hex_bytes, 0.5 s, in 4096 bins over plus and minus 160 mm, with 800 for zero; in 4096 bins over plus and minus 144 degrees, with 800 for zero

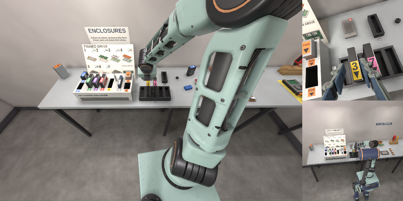R -23 487 561, -1 83 55, 100 0 2, 38. Base. Head -9 53. Camera 689, 0 79 61, 100 0 0

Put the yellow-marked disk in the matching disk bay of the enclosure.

75E8179C67F87FF80CBA5800800800800800
